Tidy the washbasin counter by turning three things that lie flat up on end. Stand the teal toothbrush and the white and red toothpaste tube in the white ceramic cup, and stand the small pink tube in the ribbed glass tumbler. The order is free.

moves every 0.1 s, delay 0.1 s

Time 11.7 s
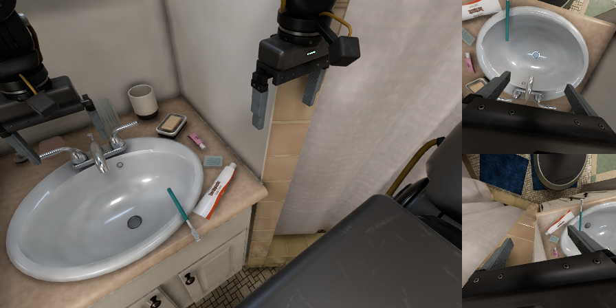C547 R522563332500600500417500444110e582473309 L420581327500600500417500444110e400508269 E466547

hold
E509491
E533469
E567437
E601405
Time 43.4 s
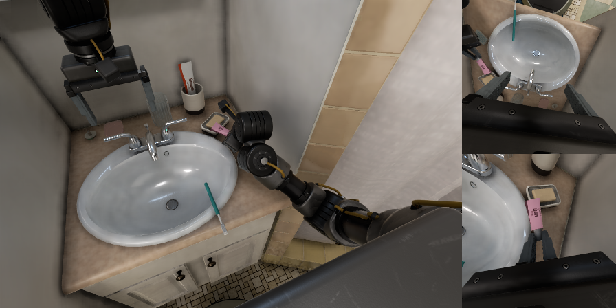C550 R498632381477576561550455574014e558632310 L442580342500600500407500462110e411507289 E478550

R488484515507484490500
R488483517507484489500
R489482519507484489500
R490480521507484489500
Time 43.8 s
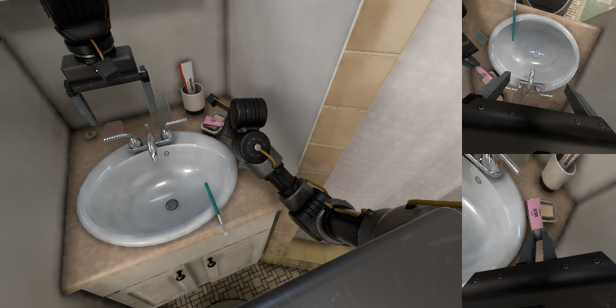C550 R493625389474574562524442578014e548630311 L442580342500600500407500462110e411507289 E478550

R491481521507485489500
R491481522507485489500
R490482523508485489500
R488484523508485489500
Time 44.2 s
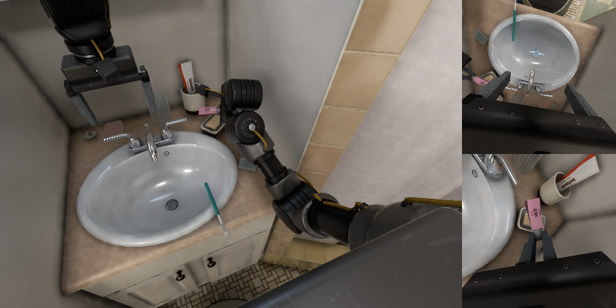C550 R488617399471571564493432573014e537626314 L442580342500600500407500462110e411507289 E478550

R486486523508485489500
R485489523507485488500
R484490522507485488500
R483491522508485489500
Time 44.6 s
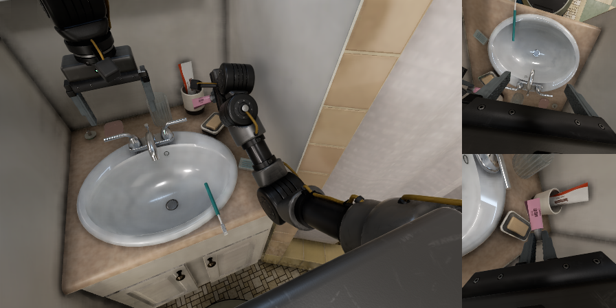C550 R483613407470570565470429563014e528620318 L442580342500600500407500462110e411507289 E478550

R482492521508485489500
R482493520507486488500
R481492520507486488500
R481492520507486488500
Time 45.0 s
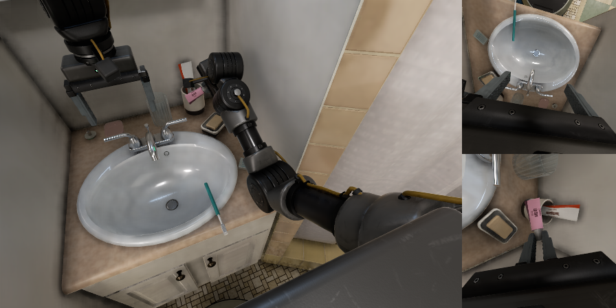C550 R475610416468569565446430547014e522614322 L442580342500600500407500462110e411507289 E478550

R481491519507485488500
R480491517507485488500
R479490515507486488500
R478489514508486488500
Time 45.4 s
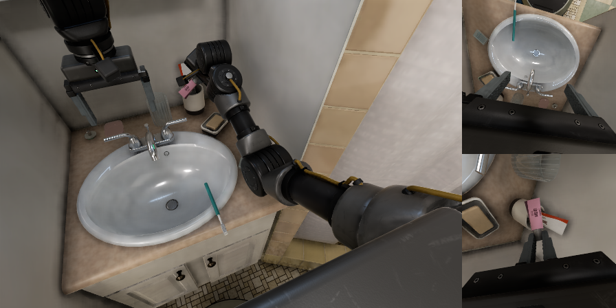C550 R467606424466568565426438526014e519605328 L442580342500600500407500462110e411507289 E478550

R478489512508486488500
R477489510508486488500
R476488508507486488500
R476487505507487487500
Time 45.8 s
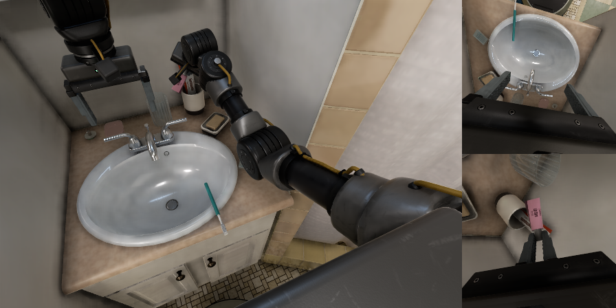C550 R457602428465567565413451504014e516595333 L442580342500600500407500462110e411507289 E478550

R475487502508487487500
R474489499508487487500
R474490497508486487500
R473490494508487487500
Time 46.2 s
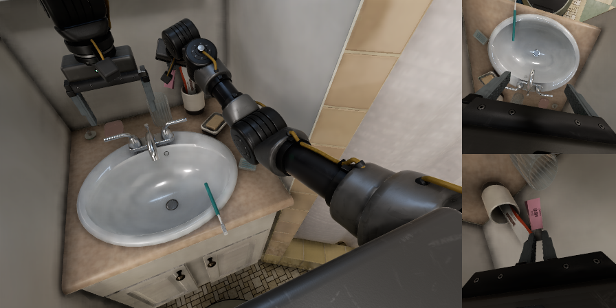C550 R446597428465566566407469482014e513586336 L442580342500600500407500462110e411507289 E478550

R473492492508487487500
R473495490508487487500
R474499489508487488500
R475504489507489489500
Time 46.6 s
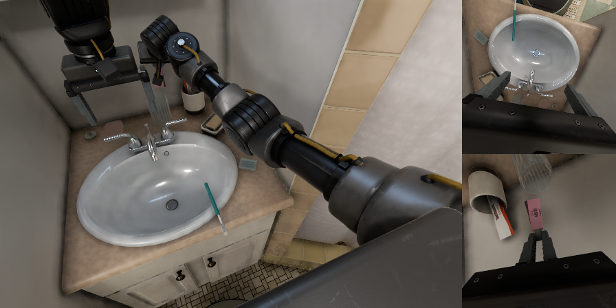C550 R435595424465565568408490462014e508580335 L442580342500600500407500462110e411507289 E478550

R478508490505491491500
R487507493503495495500
hold
hold
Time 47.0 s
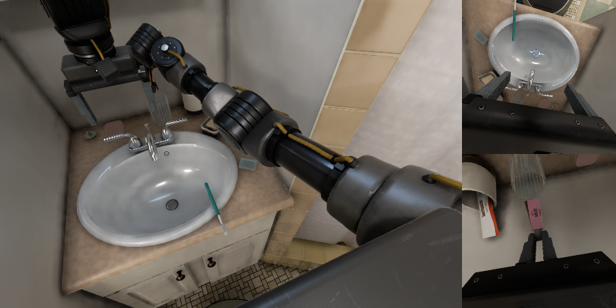C550 R429598422465564568411500454014e506578334 L442580342500600500407500462110e411507289 E478550

hold
hold
R499507501501500501500
R498517502501500502500
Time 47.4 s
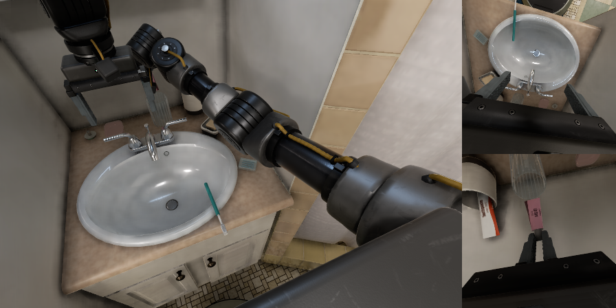C550 R429598422465564568411500454014e506578334 L442580342500600500407500462110e411507289 E478550

R499528502501500502500
R500534501
R501537500
R500536499
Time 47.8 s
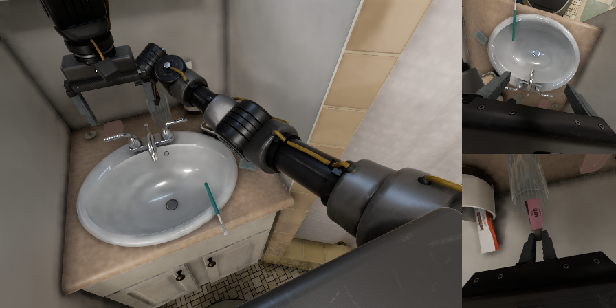C550 R429612422463563569411498454014e506583332 L442580342500600500407500462110e411507289 E478550

R500533499
R500528499
R500522499
R500516500
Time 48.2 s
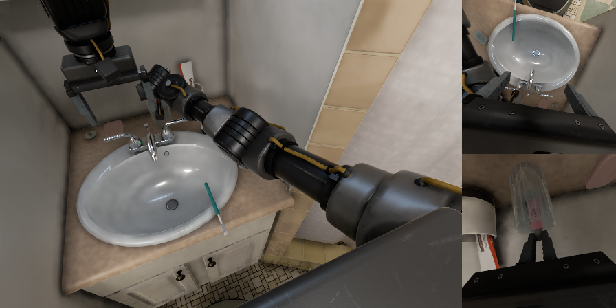C550 R429624422463563569411498454014e505586330 L442580342500600500407500462110e411507289 E478550

R500508500
hold
R500500499
hold
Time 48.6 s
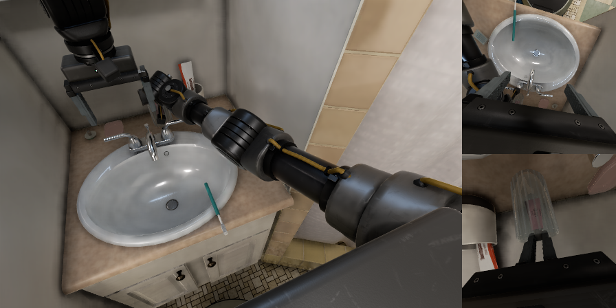C550 R429626422463563569411498454014e504586330 L442580342500600500407500462110e411507289 E478550

R500500500500500500515
R500499500500500500506
hold
hold
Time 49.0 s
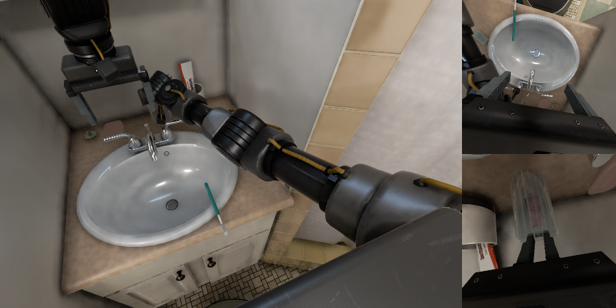C550 R429626422463563569411498454020e504586330 L442580342500600500407500462110e411507289 E478550

R500498499
R502488496
R506477492e518515505
R514469491e525517508
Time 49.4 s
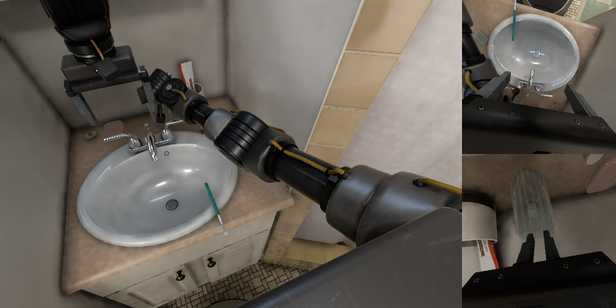C550 R430621420463563569411498454020e508589331 L442580342500600500407500462110e411507289 E478550

R520470493
R515480497
hold
hold
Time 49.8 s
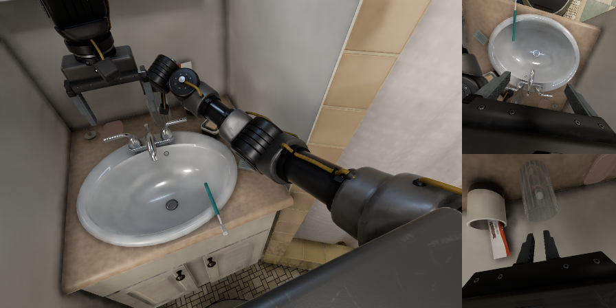C550 R435613419463563569411498454020e514593333 L442580342500600500407500462110e410507289 E478550

hold
R509503493497499500510
R518506484494498501500
R524508478494498501500
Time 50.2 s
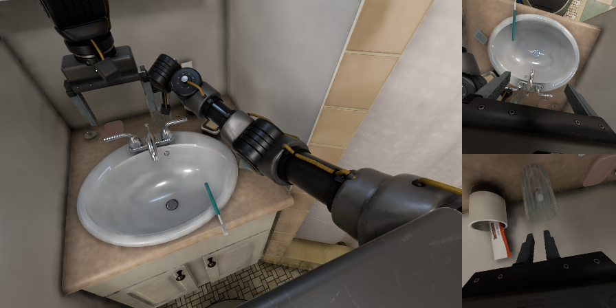C550 R438614416462565566412496453030e517597332 L442580342500600500407500462110e411507289 E478550

R524507475495498501500
R526507470496498500500
R527507467496499500500
R528508463
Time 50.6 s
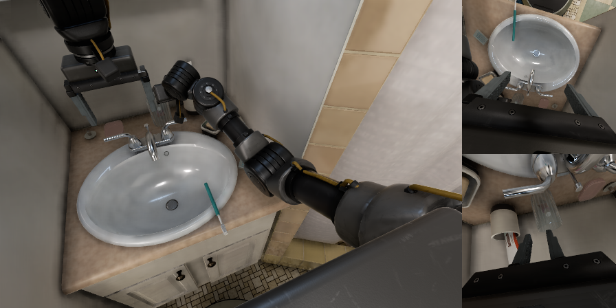C550 R449617404460569561413493451030e523611325 L442580342500600500407500462110e411507289 E478550

R527508460
R526509457499501500500
R524509454499502499500
R523510452499503499500
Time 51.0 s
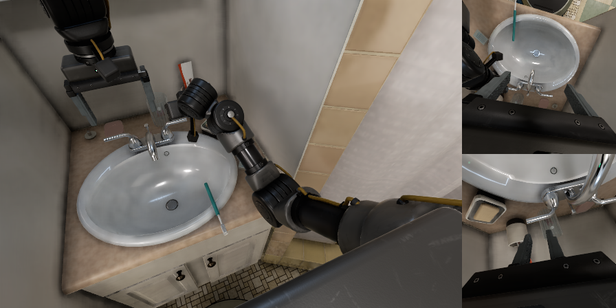C550 R460620384461569561412492453030e528625312 L442580342500600500407500462110e411507289 E478550

R523511451499503499500
R522512450499502499500
R521512450499502498500
R521512449499502498500e526517478
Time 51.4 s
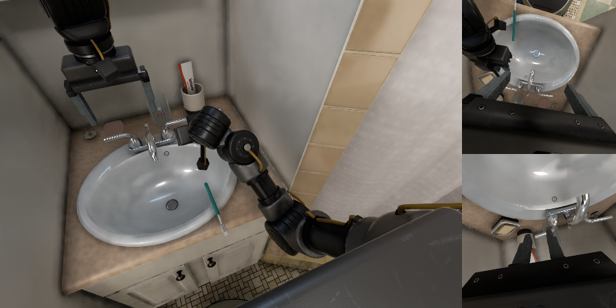C550 R469624367464570561411493456030e538635301 L442580342500600500407500462110e411507289 E478550

R520512450499502499500e527515480
R520513450499502499500e527513480
R520513452499502499500e526510482
R519513453499502499500e525508482
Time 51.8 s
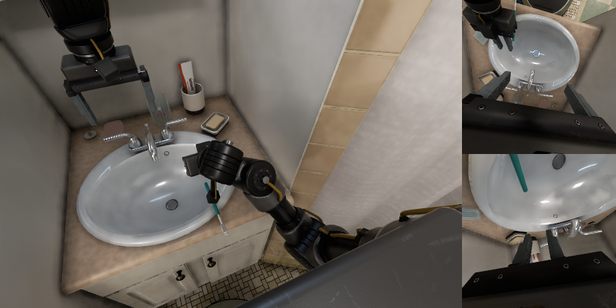C550 R477629346467571562409494458030e550640293 L442579342500600500407500462110e411507289 E478550

R518513456498502499500e523507483
R518513458498502499500e521506483
R517514461
R515514464498501499500
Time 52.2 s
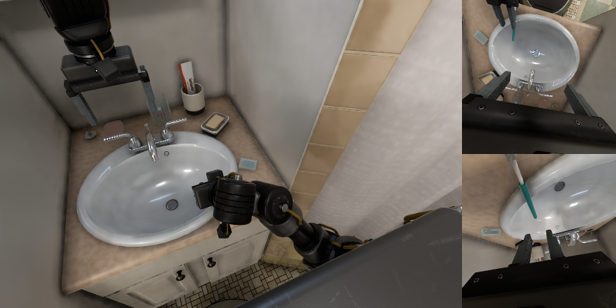C550 R485634329469572562408494461030e559643287 L442580342500600500407500462110e411507289 E478550

R513513471498501499500
R508509482
hold
hold
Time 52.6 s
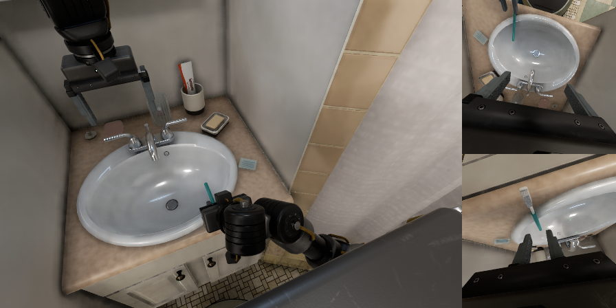C550 R488638321470573561408494462030e564643283 L442580342500600500407500462110e411507289 E478550

R500500500
R500501499499501499496
R500509500495501495500
R499518501491500491500
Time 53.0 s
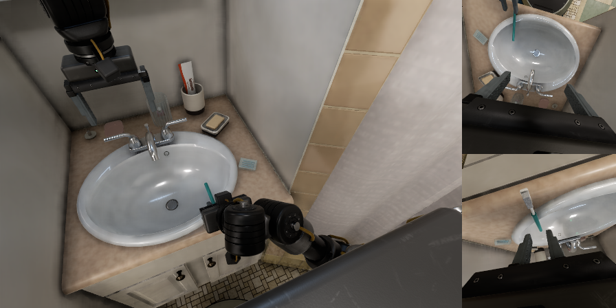C550 R488639321473576559407496463026e562644282 L442580342500600500407500462110e411507289 E478550

R499523501493500492500
R499522500
R501517499
R501512500
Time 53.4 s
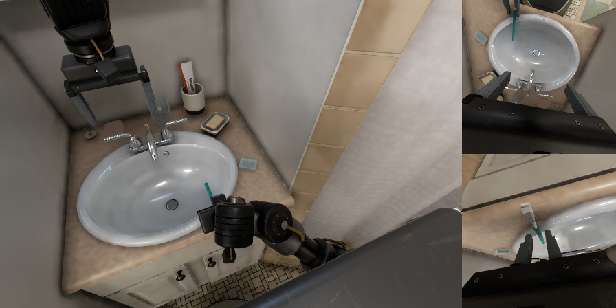C550 R488648322478581555407500463026e563644281 L442580342500600500407500462110e411507289 E478550

R500506500
hold
R500500499
R500500499500500500474
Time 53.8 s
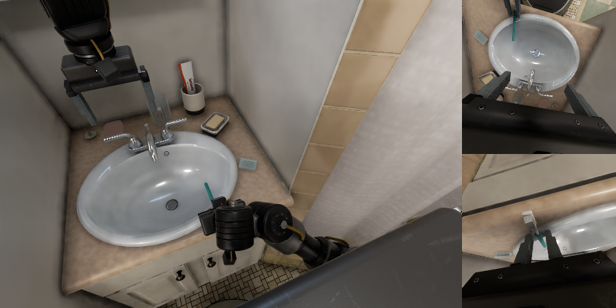C550 R488650322478581554407500463026e564644282 L442580342500600500407500462110e411507289 E478550

hold
hold
hold
hold
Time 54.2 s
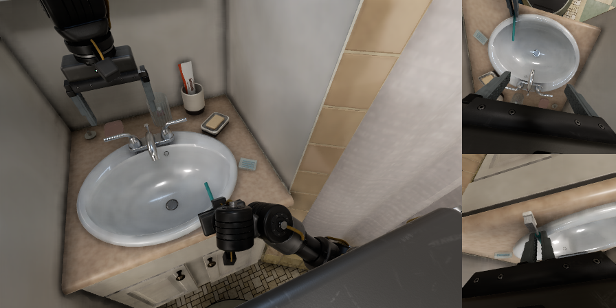C550 R488650321478581554407500463010e564644282 L442580342500600500407500462110e411507289 E478550

hold
R500489500
R499479502
R493480510499504503500
R487488520498508506500
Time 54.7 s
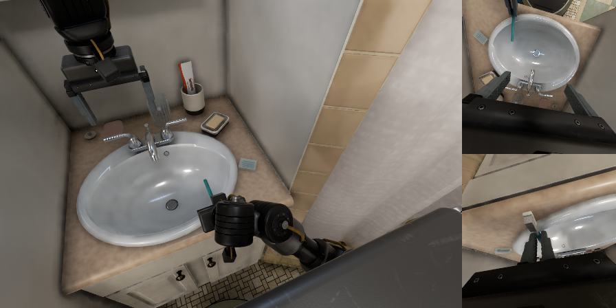C550 R487644323478581554407498464010e559644281 L442580342500600500407500462110e411507289 E478550

R484491526497512509500
R485491526496514510500
R485490525496516511500
R486490524496516512500
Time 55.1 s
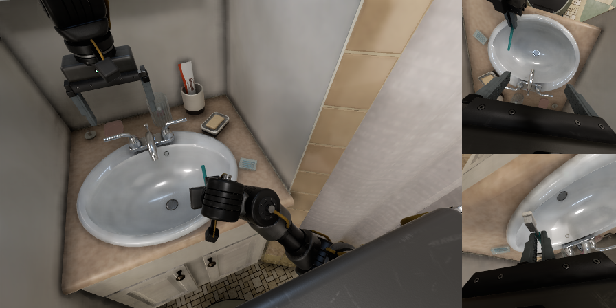C550 R481640333477581554403484484010e550643285 L442580342500600500407500462110e411507289 E478550

R486490525496516512500
R486490527496516511500
R487490529495516511500
R488490529495515512500
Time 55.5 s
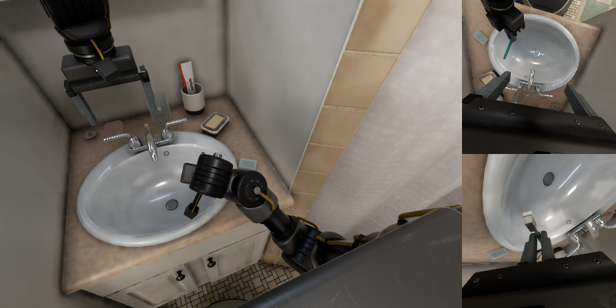C550 R475636345477581554406468508010e543640292 L442580342500600500407500462110e411507289 E478550

R489490530495515512500
R490489532496515512500
R491489535495516512500
R492489536495515512500
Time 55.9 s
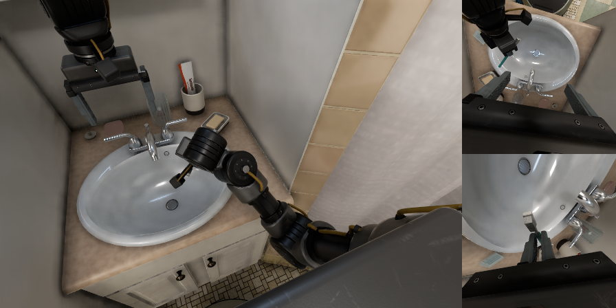C550 R470632358475581553417454531010e536636298 L442580342500600500407500462110e411507289 E478550

R493488537495515511500
R494488539495515512500
R494486540495515512500
R495485540495515512500
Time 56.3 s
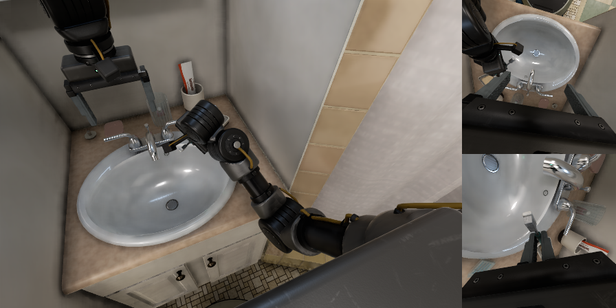C550 R468627374473581552434445552010e529630306 L442580342500600500407500462110e411507289 E478550

R496482540495514512500
R496480539494514513500
R495477537494514513500
R495475535494514513500
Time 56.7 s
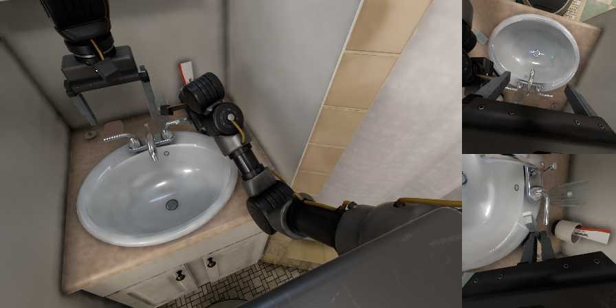C550 R466619390469580550457441568010e521621313 L442580342500600500407500462110e411507289 E478550

R496474533494513514500
R496473531493512514500
R496473528493512514500
R496473526493512514500
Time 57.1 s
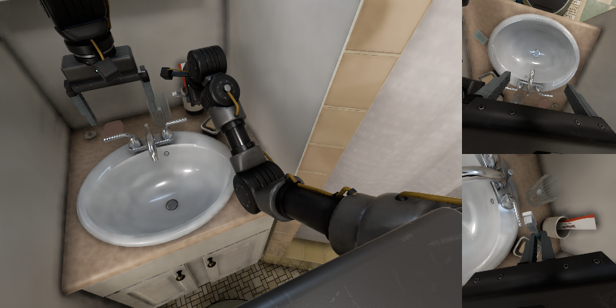C550 R464608404462579548483443580010e513610320 L442580342500600500407500462110e411507289 E478550

R497476523493511514500
R497477522493511515500
R497479522493511515500
R497482521492511514500
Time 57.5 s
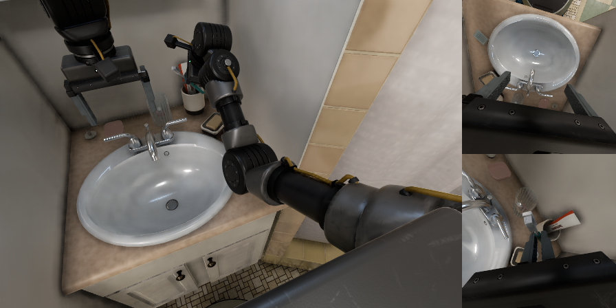C550 R462598414452574546510452587010e508599325 L442580342500600500407500462110e411507289 E478550

R498485520492512515500
R498488520493511515500
R498492519493511515500
R498494519492511514500
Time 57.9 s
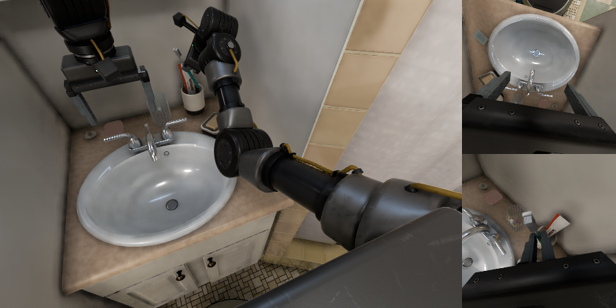C550 R461594422445569546530465589010e504590328 L442580342500600500407500462110e411507289 E478550

R499497518492511515500e498486506
R498498517493511514500
R498501515494509512500
R498502513495507510500
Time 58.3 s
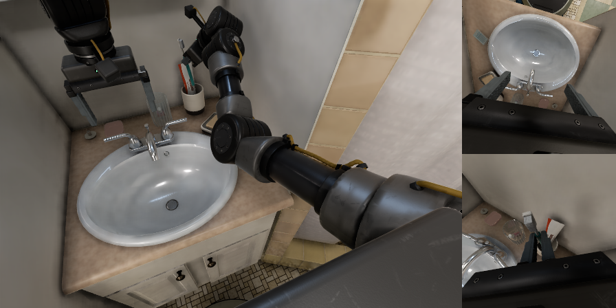C550 R460594429438563547548483586010e503584330 L442580342500600500407500462110e411507289 E478550

R499502508497504506500
hold
hold
hold
R500500500
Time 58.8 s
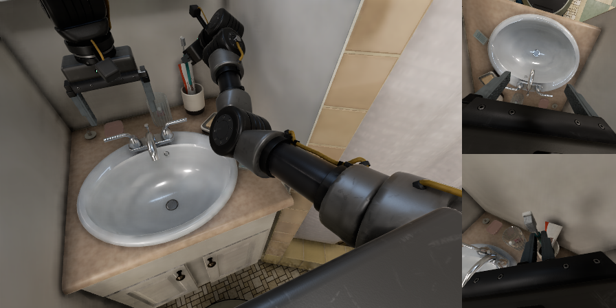C550 R460594431437561548552488584010e503583331 L442580342500600500407500462110e411507289 E478550

R500502500
R500509500
R500519500499500501500
R500529500
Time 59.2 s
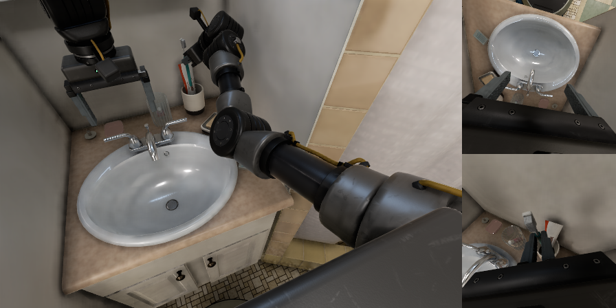C550 R460598431437561547552488585010e503584330 L442580342500600500407500462110e411507289 E478550

R501534500
R500539500
R500538500
R500534500
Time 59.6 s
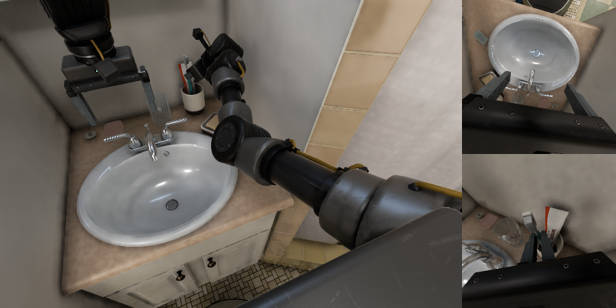C550 R460613431436561547552489585010e504589329 L442580342500600500407500462110e411507289 E478550

R501530499
R500522499
R500517499
R500508500
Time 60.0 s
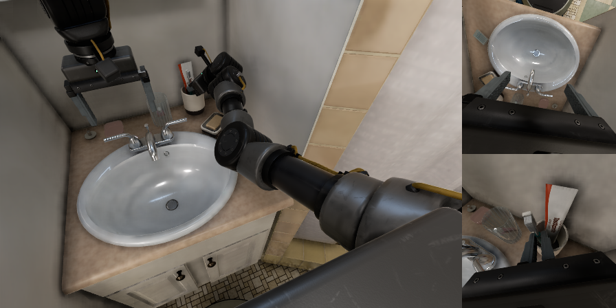C550 R460623431436561547552489585010e506592328 L442580342500600500407500462110e411507289 E478550

hold
hold
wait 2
R500500500500500500518
hold
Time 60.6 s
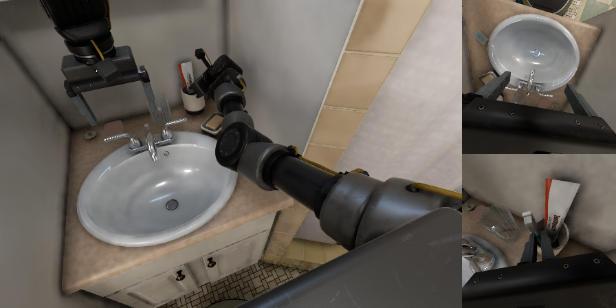C550 R460624431436561547552489585010e506592328 L442580342500600500407500462110e411507289 E478550

hold
hold
R502498499
R508492497500503500500
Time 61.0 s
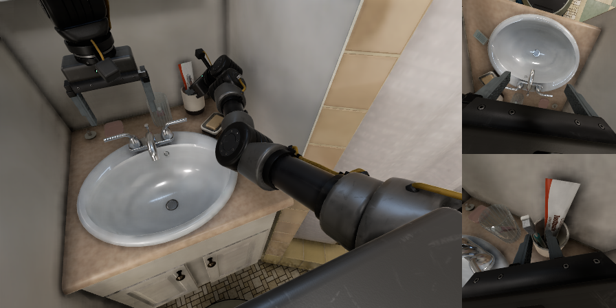C550 R460624431436561547552489585028e506592328 L442580342500600500407500462110e411507289 E478550

R516485494500506499500
R522480494498508497500
R525478495497509495540
R524476495497511495540e506511498
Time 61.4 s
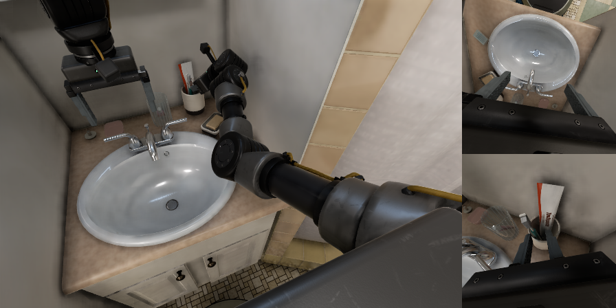C550 R469615429445565553561488578041e504596324 L442580342500600500407500462110e411507289 E478550

R521476491497514496537
R518476486499515497500
R513477482501515499500
R512479479502515500500
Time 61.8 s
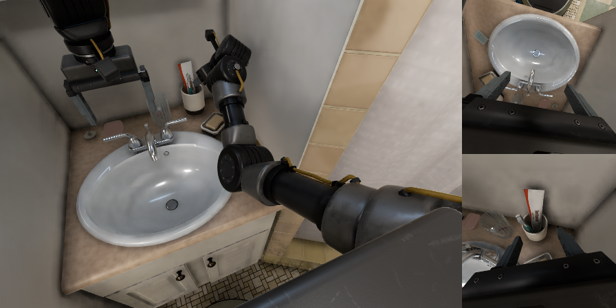C550 R476606424458567561574487565070e508603322 L442579342500600500407500462110e411507289 E478550

R511481478502514502500
R511484480503512504500
R510487482504510504500
R506493488502506503500
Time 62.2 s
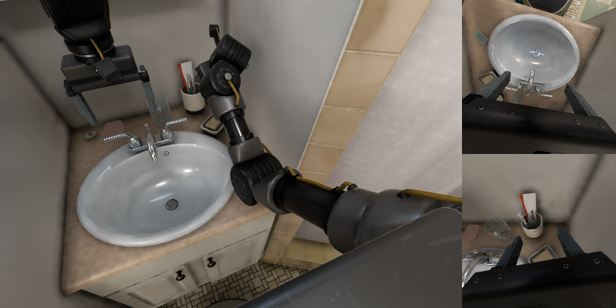C550 R480599415467562571585488551070e516610321 L442579342500600500407500462110e411507289 E478550

hold
hold
hold
hold
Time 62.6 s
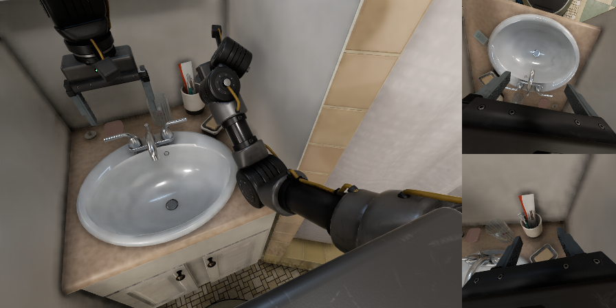C550 R481599414467561572587489549070e517611321 L442580342500600500407500462110e411507289 E478550

hold
hold
hold
hold
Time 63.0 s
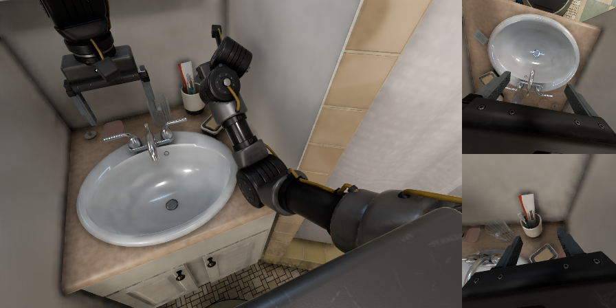C550 R481599414467561572587489549070e517611322 L442579342500600500407500462110e411507289 E478550

hold
hold
hold
hold
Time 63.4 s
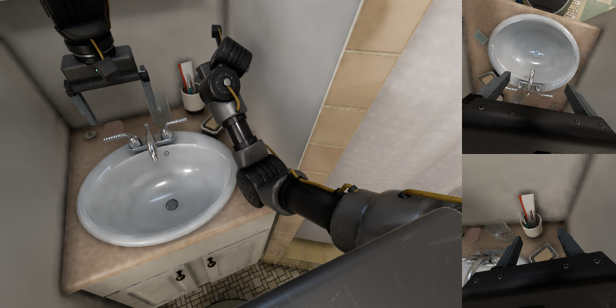C550 R481599414467561572587489549070e517611321 L442579342500600500407500462110e411507289 E478550

done
